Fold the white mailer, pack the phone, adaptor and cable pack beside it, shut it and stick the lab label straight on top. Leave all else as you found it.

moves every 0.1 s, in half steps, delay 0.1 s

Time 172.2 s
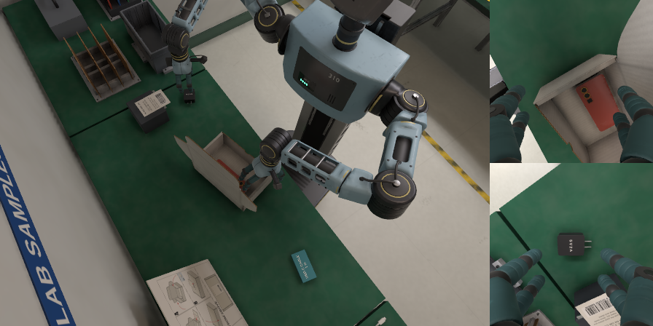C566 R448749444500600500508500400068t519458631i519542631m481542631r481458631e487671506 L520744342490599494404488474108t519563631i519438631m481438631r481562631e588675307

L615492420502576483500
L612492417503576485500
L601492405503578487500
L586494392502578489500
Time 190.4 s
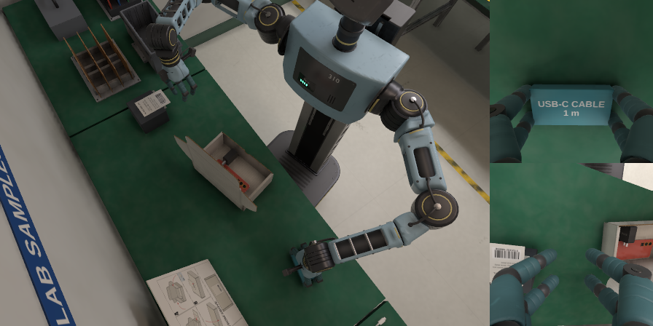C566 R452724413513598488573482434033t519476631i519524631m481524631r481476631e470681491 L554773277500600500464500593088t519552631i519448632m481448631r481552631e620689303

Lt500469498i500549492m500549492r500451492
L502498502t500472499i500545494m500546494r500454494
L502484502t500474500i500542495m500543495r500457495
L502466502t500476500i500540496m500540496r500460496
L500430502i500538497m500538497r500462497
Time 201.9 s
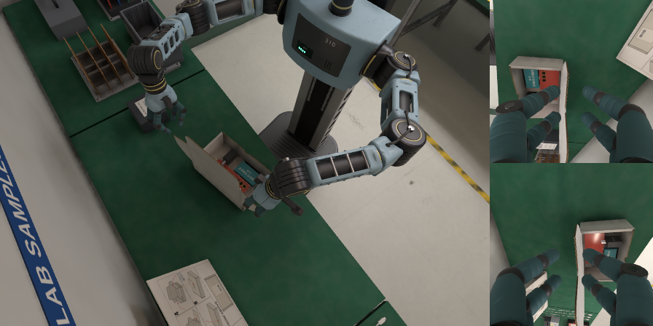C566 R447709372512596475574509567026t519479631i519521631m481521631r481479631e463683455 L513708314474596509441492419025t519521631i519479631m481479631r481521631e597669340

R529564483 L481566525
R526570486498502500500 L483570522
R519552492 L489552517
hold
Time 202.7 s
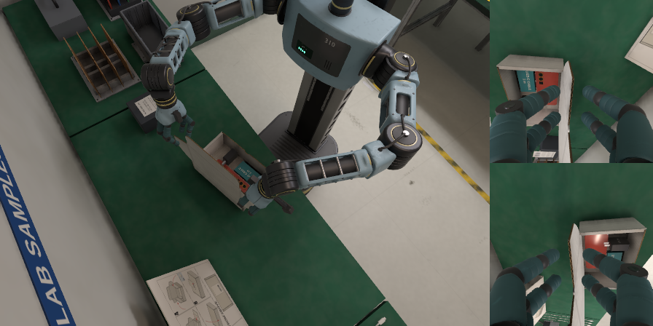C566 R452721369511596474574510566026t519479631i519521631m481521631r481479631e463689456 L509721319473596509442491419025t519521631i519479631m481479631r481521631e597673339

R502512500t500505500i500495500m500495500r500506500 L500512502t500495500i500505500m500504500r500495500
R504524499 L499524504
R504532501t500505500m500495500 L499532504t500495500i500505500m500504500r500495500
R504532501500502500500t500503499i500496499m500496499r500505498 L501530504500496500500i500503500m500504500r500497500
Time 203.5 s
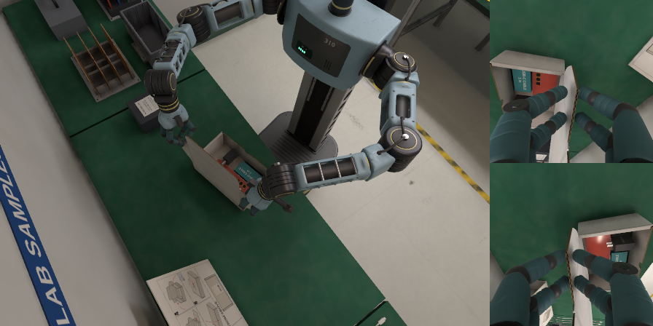C566 R453727369511595472582507556005t519488629i519509629m481510629r481492629e462693458 L509727320471595508453493412010t519514630i519487630m481486630r481513630e598675338

R513500511499558480500t500496502m500505502 L511500514521442501500
R515500511501558477500t500495502i500507503m500505502 L509500514523442503500
R515500511500556473500r500496501e494506520 L510500516525442502500
R519500510500556471500m500501501e494506520 L509500521528444504500t500499500
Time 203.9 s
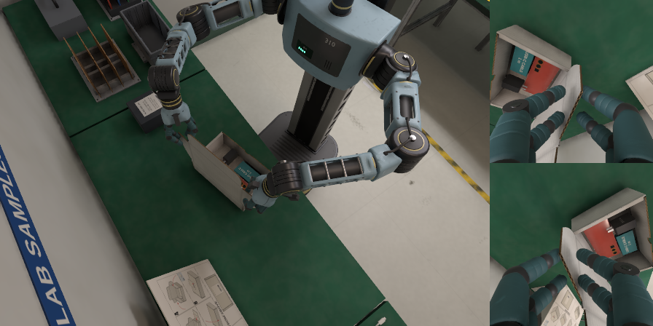C566 R455727371512594468596496526015t518483632i519514631m481516631r481486631e461695461 L510727321467594509485504401014t519516631i519486631m481484631r481514631e602676337

R521500510499554469500t500502500e496512519 L507500521530446504500
R523502509501554467500m500499500 L505500523532446505500m500504499
R522500507500554465500t500504499 L503500522534446505500t500497499
R522502505500552465500t500505498m500498499 L501500524536448504500t500496499m500505499
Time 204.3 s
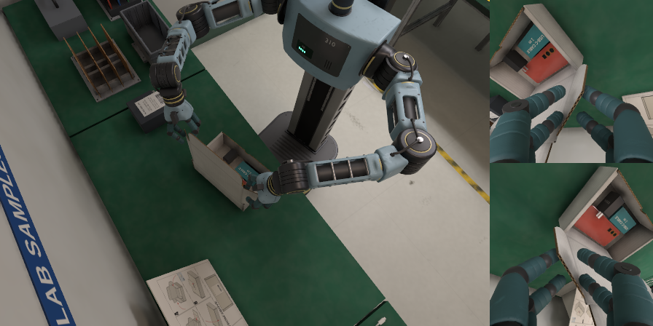C566 R458727372517591463598479495017t518481632i519515631m481517632r481485631e460697465 L511727325461591513516520403015t519517632i519486631m481483632r481514631e607676337

R523500503500552465500t500506498m500497499 L499500523535448502500m500505499
R523500501502552465500 L497500523537448502500t500496499m500505499
R522500499504550462500t500505499 L495500522537448500500t500496499m500505499
R522500497506550462500t500505499 L494500520537450500500t500495499
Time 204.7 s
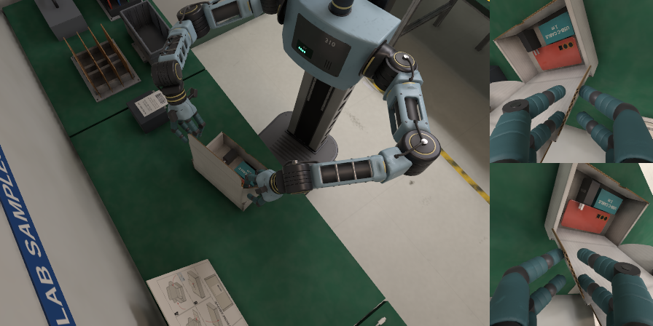C566 R462727372523588458586461466014t518484631i519515631m481516632r481485631e460700468 L511727328455588519543539419014t519516632i519485631m481485632r481514631e610677336

R519500494506550462500 L492500520539450499500t500495498e502500500
R519500494508550463500 L494500518538450497500
R519498492508548463500 L491500516538450497500m500503498
R519500494506546464500e502508508 L493500516536452498500
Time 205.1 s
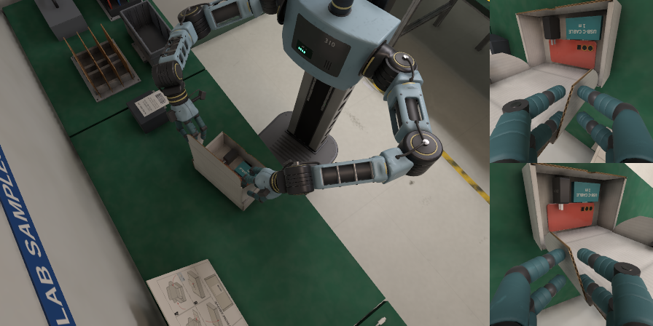C566 R465727371529584453562447443013t518486631i519515631m481515631r481485631e461702469 L509727331450583524563554444012t518514631i519485631m481486631r481514631e611678336

R522508507494540473500 L505508521527460508500
R528514522480532484500 L519514530513470520500m500503499
R535524535469520499500 L532524540499482531500
R538530541465508508500m500497499 L538530543490492535500t500498500m500505499
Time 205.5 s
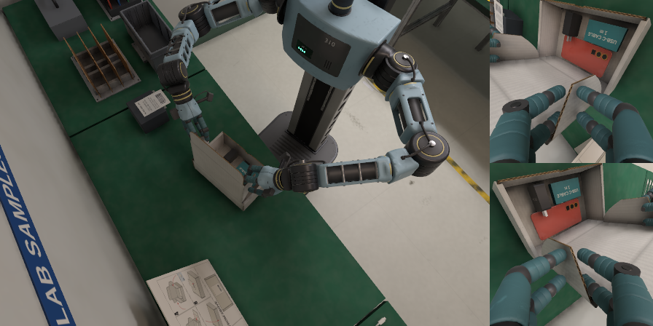C566 R468729372529577443540436434012t518487631i519515631m481517632r481485631e461705475 L509729335440577522570563467012t518513630i519485631m481484631r481514631e616678336

R536536541464500514500t501501499 L538538541483500535500t500499500
R531540538465494518500m500494498 L535542535478506532500m500508498
R528544535468490522500m500492498 L532546532474508529500t501499500m500510498
R524546532470488523500m500491497 L531546526471510527500m500511497
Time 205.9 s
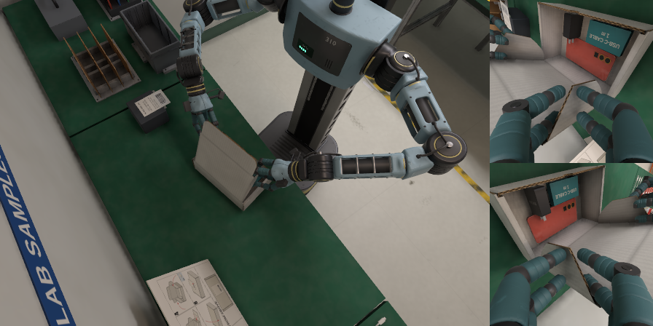C566 R474733378523566428546428448012t519487630i519515631m481520632r481485631e462709491 L515734341426566515556572460012t518513631i519485631m481480632r481514631e629682338

R521548530471488525500t500501500m500489497 L528548524471512527500m500513497
R518546527473490527500m500488497 L525546521473512525500t501500500m500514496
R513534520482492519500t500501500m500487497 L520534514481508517500m500516496
Rt500501500m500486496
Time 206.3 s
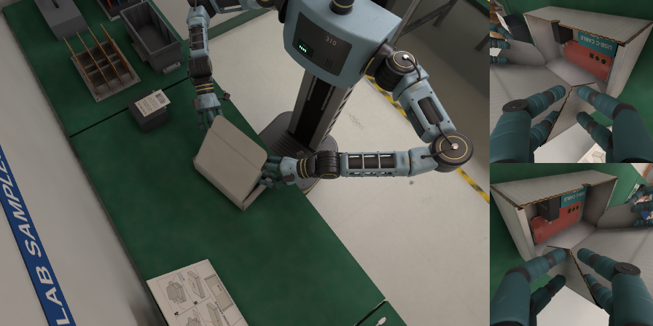C566 R478740383518556419559428464012t519486631i519515631m481520632r481485631e465709502 L519740345418556509543571445013t519514631i519485631m481480632r481514631e636686340

Rt500501500m500485496 L504510501t500499500m500517495
Rt500501500m500485496 Lm500518494
Rm500484495 Lm500519494
Rm500484495 Lt500498499m500519493
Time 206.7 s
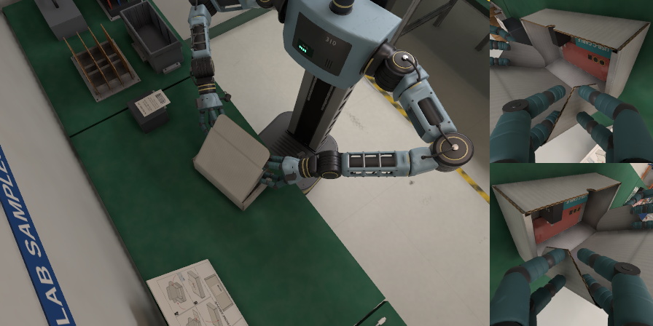C566 R479741383518554418562429467014t519485631i519515631m481518632r481485631e465709505 L520741346417554509540571442014t519516632i519485631m481481632r481514631e638687341

Rm500483495 L501502496490506500500t500504499i500494500m500513494r500506500
Rt500502499 L502500491467518499500t500505499m500512494
Rm500482494 L504498491449526499500t500505499m500511494
L506496490438528500500m500509495
Rm500482493 L510492498449522499500t500502500m500506497
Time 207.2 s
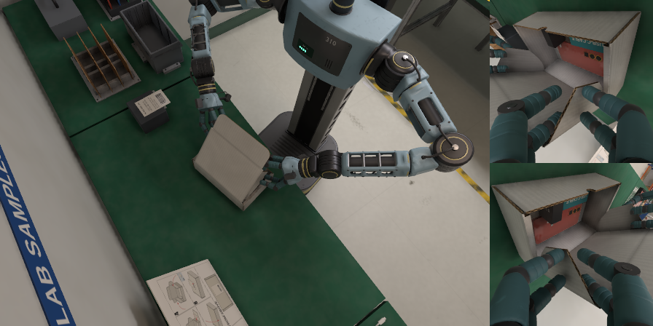C566 R479741383518554418562429467014t518484631i519515631m481518632r481485631e465709505 L520741346417556507536561430024t519521630i519480631m481485630r481520631e638687341

Rt501503499m500481493 L516484509467512497500t500500501m500504498
R496506501 L525474521487504495500t500499501m500502499
Rm500481493 L537464526500500492500m500500499
Rt500504499m500481493 L545456510516498482500m500499500
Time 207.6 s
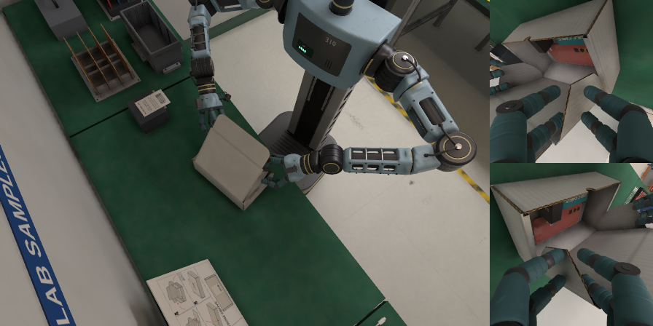C566 R479741383518554418562429467014t519484631i519515631m481517632r481485631e465709505 L522739346419558502529544415026t519522631i519480631m481487629r481520631e640686342

L553450480535496472500m500496501
Rm500482493 L531448446548500460500m500493503
L488448421557508452500e419462467
Rm500488495 L443446412559518452500
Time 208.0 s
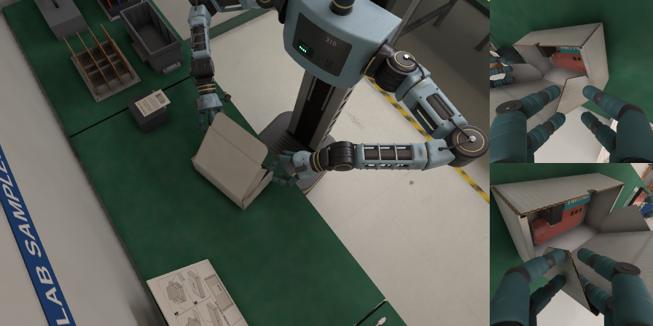C566 R479741383518554418562429467013t519486631i519515631m481509630r481485631e465709505 L530733344428568509539551423025t519521631i519480631m481484629r481520631e645683344

Rm500490495r500501500 L413446415557524452500
Rm500491496 L395450444550522460500
Rm500492496 L383462492536516471500m500499500
Rm500493496 L377476534521510485500
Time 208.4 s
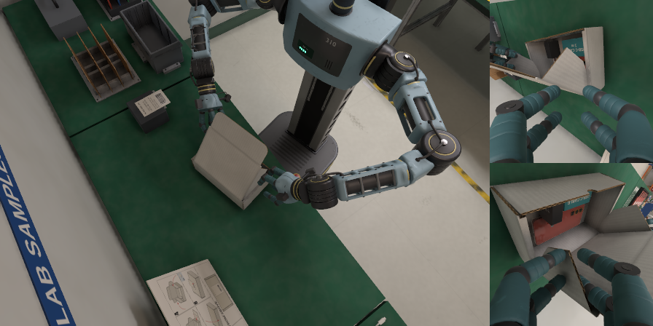C566 R479741383518555418562429466012t519486631i519515631m481509630r481485631e465709505 L520726330451578540548562437025t519521631i519480631m481480631r481520631e618678336

Rm500493497 L377488565509504494500
Rm500494497 L401496570
Rt500501500m500494498 L446504560
Rm500495498 L484508538
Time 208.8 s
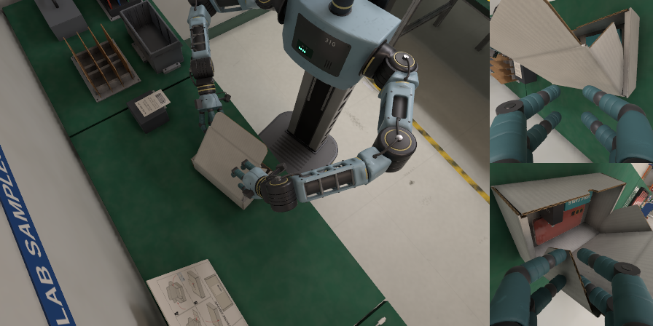C566 R478741383518555418562429466012t519487631i519515631m481510629r481486631e465709505 L501723337459577549550564442025t519521631i519480631m481480631r481520631e595678339

Rt501500500m500495499 L503506522
Rm500496499
Rm500497499 L503500503
Rt500499500
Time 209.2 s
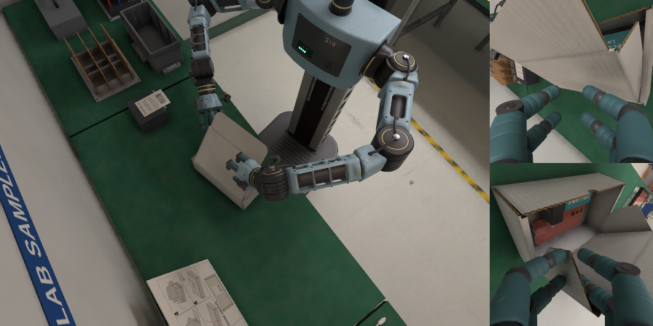C566 R479741383518555418562429466012t519487631i519515631m481512630r481486631e465709505 L499724342458577549550564442025t519521631i519480631m481480631r481520631e594678339

Rm500497499
hold
R497500503499494513500t500493501i500506500m500504500r500494500
R495496503495484534500t500492501m500505499
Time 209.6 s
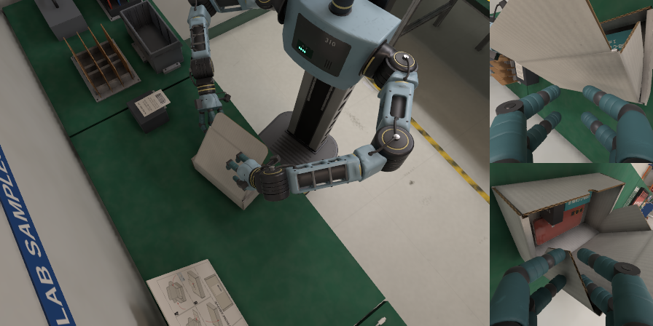C566 R478742383518555418562429466013t519486631i519515631m481513631r481486631e465709505 L498724342458577549549564441025t519521631i519480631m481480631r481520631e594678339

R493492504494474553500t499492501m500505499
R495492505491472561500t499495500m500502499r500497500
R502490508496476552500t500499500
R512484516499488533500t500502500m500502501
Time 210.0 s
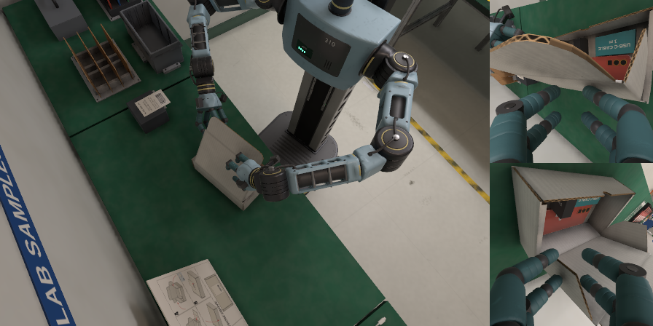C566 R477741384514556419580445476027t518477632i519520631m481519630r481480631e465708505 L498724342458577549549564441025t519521631i519480631m481480631r481520631e594678339

R520476526505496511500m500501501
R527466539510500498500
R511456547519502483500
R477448550532506468500
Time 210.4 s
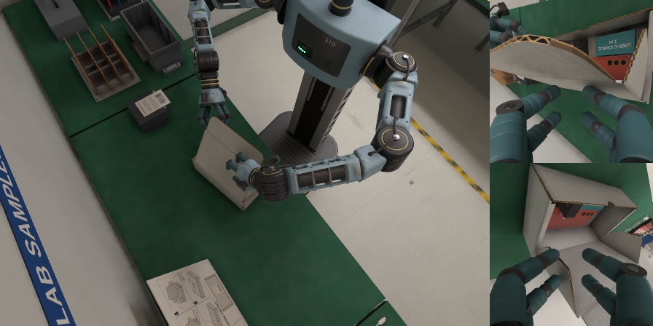C566 R479738387511559420588457480026t518479632i519520631m481521631r481479631e465705507 L498724342458577549549564441025t519521631i519480631m481480631r481520631e595678339

R462432541539498475500
R473416525538480504500
R492402510532460532500 L502500502
R504398501528450551500 Lt500500499
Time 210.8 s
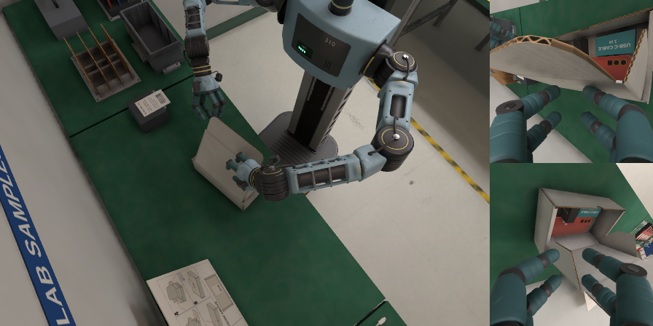C566 R475728394518572433583452472026t518479632i519521631m481521631r481479631e463699507 L498724342458577549549564441025t518521631i519480631m481480631r481520631e595678339

R511400493527446557500
R518406488526444560500e476460378
R526414480524442560500
R535424472524440558500
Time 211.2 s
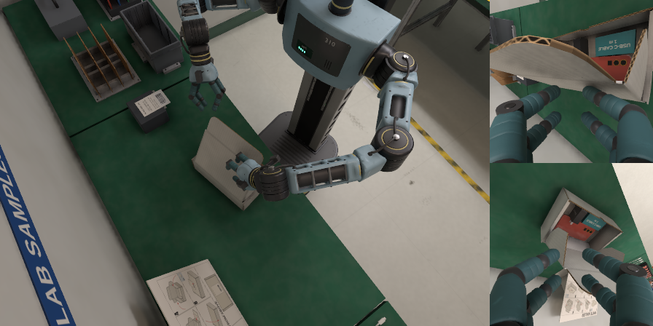C566 R476713394512586450598483494026t518479632i519521631m481521631r481479631e458696491 L498724342458577549549564441025t518520630i519480631m481480631r481520631e595678339

R543434464521440557500 Lt500500501
R551444455521438557500
R561454445521438555500e523424386 Le496502501
R573464432520440553500e535404392
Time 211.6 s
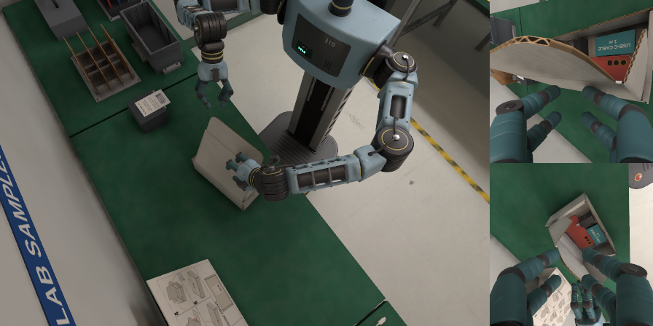C566 R481702389498593463595514528026t518479632i519521631m481521631r481479631e458688471 L498724342458577549549564441024t518520631i519480631m481480631r481520631e595678339

R580476420517448547500e548414388
R587492413513458538500e561436388
R592506407511466530500
R593516405510472524500 Lt501501500
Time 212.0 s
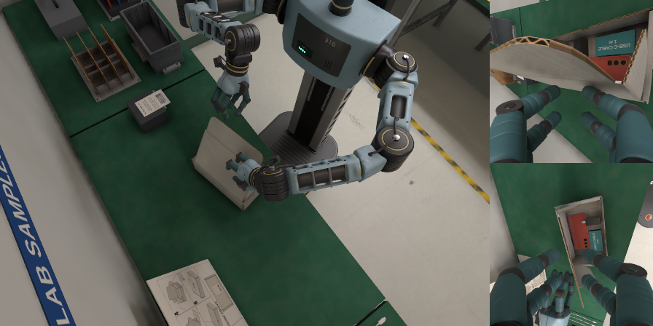C566 R493697376482594471575532558026t518479632i519521631m481521631r481479631e465674452 L498724342458577549549564441024t518520631i519480631m481480631r481520631e595678339

R578516421506480517500
R550512452502488510500
R524506480
Lt500502501
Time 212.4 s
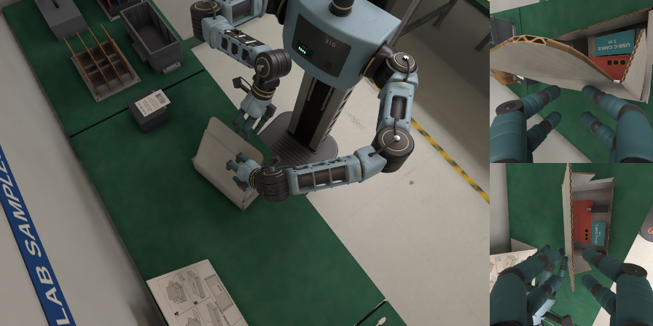C566 R506700362475593474563537569026t518479632i519521631m481521631r481479631e477670437 L499724342458577549549564442024t519520631i519480631m481480631r481520631e595678339

hold
hold
R498504502498500500500t500506500i500495500m500495500r500505500
R498510500
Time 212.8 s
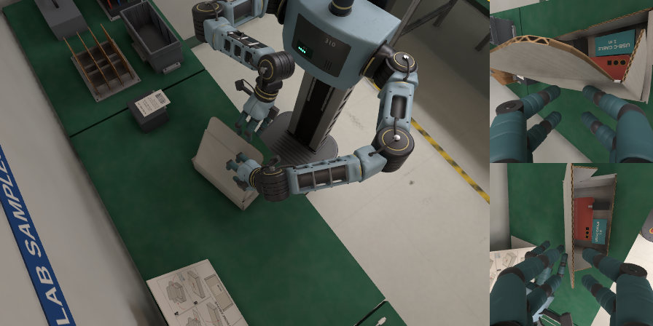C566 R507700362475593472562537569026t518479632i519521631m481521631r481479631e477670436 L499724342458577549549564441025t519521631i519480631m481480631r481520631e595678339

R496514501t500506500i500495500m500495500r500505500 Lt500502500
R496514501498498500500t500506500i500495500m500495500r500505500
R494514501t500506500i500495500m500495500r500505500
R496514499t500506500i500495500m500495500r500505500
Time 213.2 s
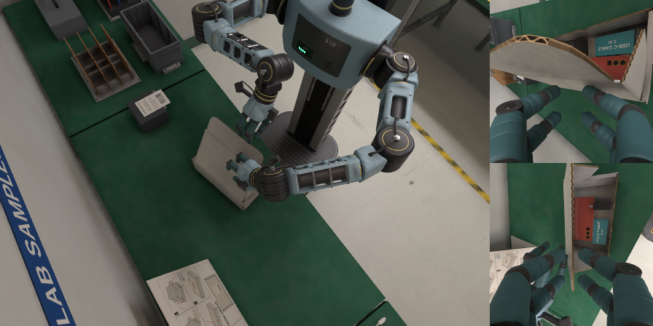C566 R506702361474592472561538569013t518486632i519515631m481515631r481485631e477671436 L499724342458577549549564441025t519521631i519480631m481480631r481520631e595678339

R496514499497500503500t500506499i500495500m500495500r500505500
R498516498t500506499i500495500m500495500r500505500
R498518500495500503500i500495500m500495500r500505500 Lt500501500
R498520500495500503500t500502500i500495500m500495500r500505500 L500504498498500500500
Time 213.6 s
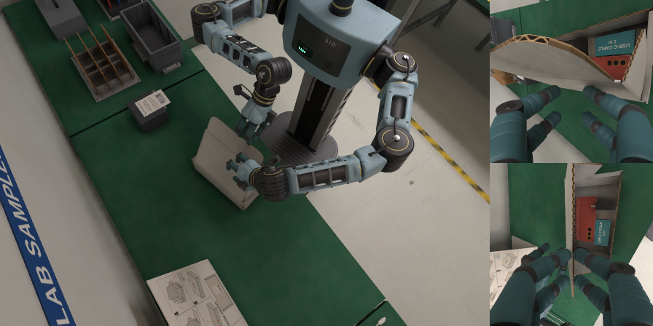C566 R505705361474592470561540569000t518494631i519509631m481509631r481490631e476673437 L498724342458577549549564441025t519521631i519480631m481480631r481520631e595678339

R498516502t500504499i500494498m500494498r500505498 L492526473488500509500
Rt500507497i500489495m500490495r500509495 L479556445478498519500
Ri500491495m500492496r500508496 L470586433473498525500t500499500
L467606436471498525500
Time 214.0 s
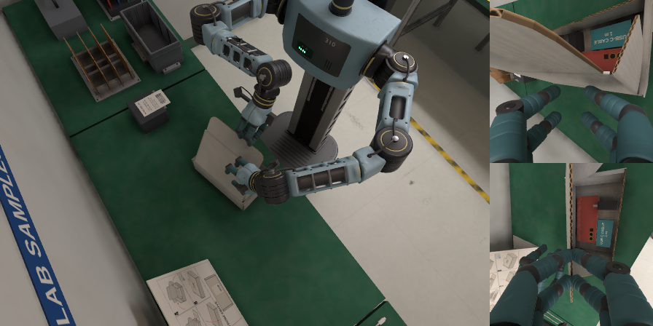C566 R505707361472591468560542568000t518496631i519506631m481505631r481495630e475674437 L497728338455577545547563438026t519522631i519480631m481480631r481520631e594680339

L470622449474500522500
L478624466479500517500
Ri500492497 L490598484486498511500
R500502502i500492497 L500562498
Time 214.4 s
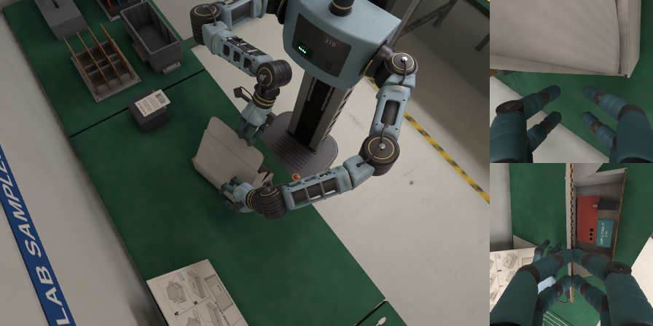C566 R505707361472591468560542568000t518496630i519506630m481506631r481494630e475674437 L492746328445576535539560430025t519521631i519480631m481480631r481520631e591690340

R503510505498500502500 L503530503
R509520510495500505500 L503512505
R512528516488500511500
R515534519483500516500
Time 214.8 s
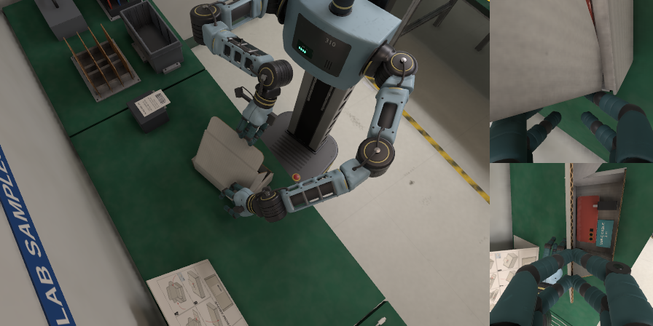C566 R506708361471590467559544568000t518497630i519506631m481505630r481495630e475674438 L492754328443576532538558428025t519521631i519480631m481480631r481520631e591694340

R515542521476500522500
R517550523473500525500
R517560523471500525500 L500498502
R517568523471500525500 L500492502
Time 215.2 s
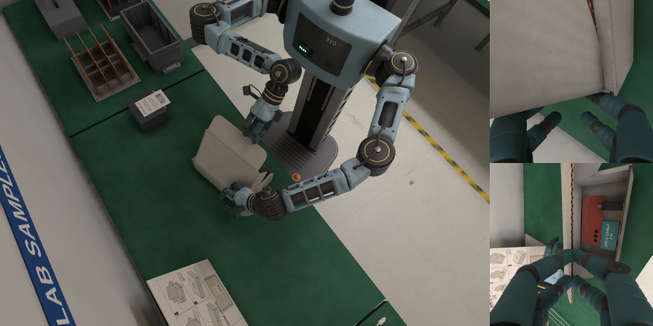C566 R509712365461581457553558561000t518497630i519506631m481505630r481495630e474676439 L492754328443576531538558428025t519521631i519480631m481480631r481520631e591694341

R515572519471500525500 L503482503i500499500
R512570516472500523500e509518488 L506470509
R509570512476500520500e511522485 L513454520503502497500e517466492
R503572505481500515500 L519442530508502492500e517460492
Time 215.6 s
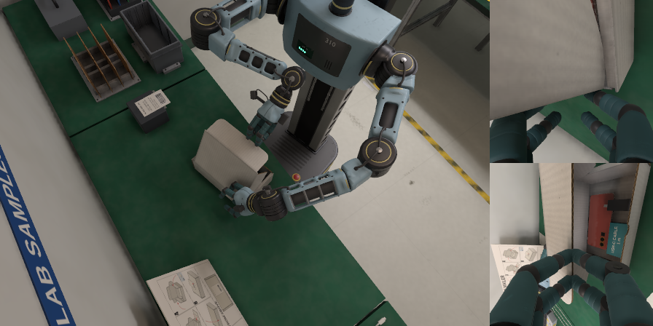C566 R511723368450567444544575550000t518497630i519505630m481504630r481497629e474679438 L492752328443576531538558428025t519521631i519479631m481480631r481520631e592692340

R495570495488500509500 L523430540515500486500
R487566489 L524426544521500483500
R479556480500500500500i500492496m500493497 L523426548522500481500
R479548480503500495500t500506497i500490495m500491496r500508496 L522434550524502480500
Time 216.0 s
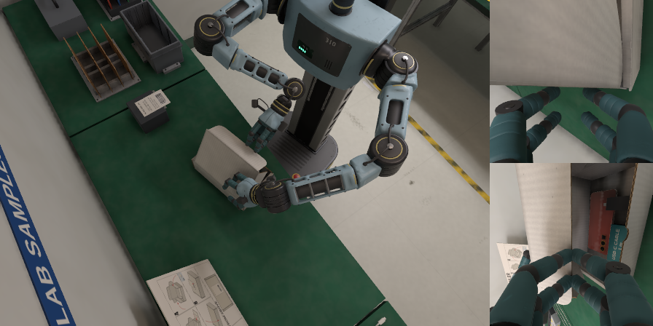C566 R511734367446558439538582543000t518496631i519506631m481505630r481495630e476684436 L495742334447577536542561432025t518521631i519479631m481480631r481520631e596685338

R487540489506500492500t500507497i500488495m500490495r500510496 L518454551522502481500
R498538502508500492500t500508496i500487494m500488494r500511495 L517480547521502483500
R507538511510498491500t500509496i500485493m500487493r500512494 L516502542513500487500
R512540516512500489500t500510495i500484492m500485492r500513493 L518516535t501500500
